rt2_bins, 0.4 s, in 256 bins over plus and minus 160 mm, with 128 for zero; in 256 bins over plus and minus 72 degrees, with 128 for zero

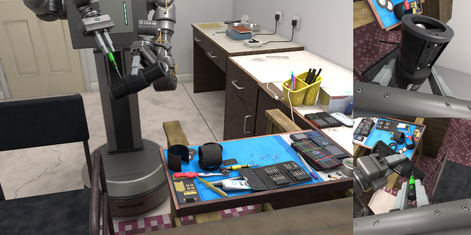R 513 -1 327, 48 34 -81, 57 -82 -1, 16. L 570 98 235, 72 -25 -65, 50 -46 74, 69. Camera 1620 47 611, -88 15 -46, 18 98 -3

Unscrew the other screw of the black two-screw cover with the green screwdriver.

0 130 128 125 128 128 128 255 128 128 128 128 128 128 138
